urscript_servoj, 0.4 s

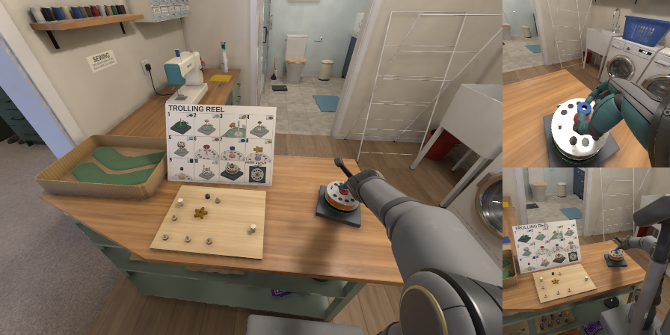R joints 0 -5 -11 123 -42 18 100, 507 -101 107, 51 26 -82, 44 -90 0, 11, tips 14 22 91, 14 54 92, 6 37 55. Torso joints 384. Base. Camera 24 166 566, 76 7 -64, 9 -100 0
servoj([0.0025, -0.0932, -0.1875, 2.1496, -0.7331, 0.3226, 1.7387])
rq_move(221)
set_thumb([0.014, 0.022, 0.091])
set_index([0.014, 0.054, 0.092])
set_middle([0.006, 0.037, 0.055])
set_torso([0.384])
set_base([0.000, 0.000, 0.0000])

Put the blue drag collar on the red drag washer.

servoj([0.0159, -0.0773, -0.1771, 2.1662, -0.7889, 0.2955, 1.7982])
rq_move(229)
set_thumb([0.014, 0.023, 0.090])
set_index([0.015, 0.051, 0.091])
set_base([0.000, 0.000, -0.0005])
